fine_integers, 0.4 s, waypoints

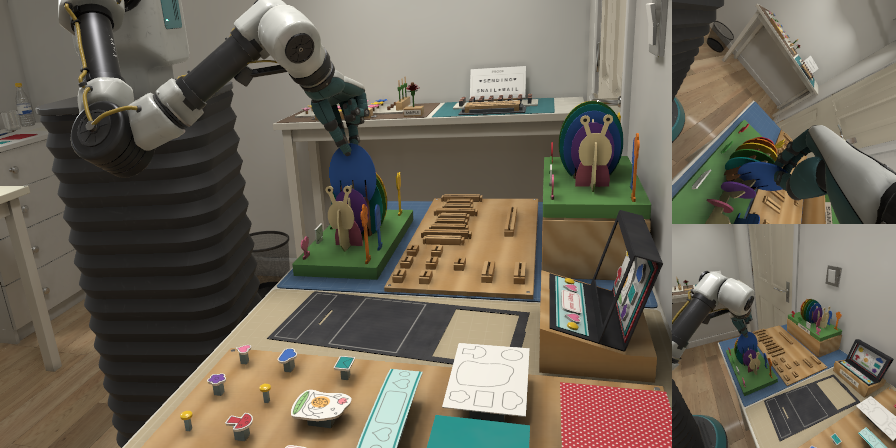R 442 -247 176, 25 4 -97, 14 99 8, 0, tips 15 40 124, 23 52 125, 5 53 125, -10 43 56, -22 42 51. Base. Camera 605 -1265 383, -18 93 -31, 98 16 -9
44246,-24685,17589,2242,28785,918,0,1471,4037,12380,2255,5245,12533,536,5299,12468,-1048,4289,5572,-2204,4165,5093,0,0,0

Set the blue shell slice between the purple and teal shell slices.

44158,-24756,17352,2276,28950,1029,0,1797,5660,11769,2075,4267,12137,564,4655,12106,-1060,4253,5585,-2158,4164,5080,2,5,1
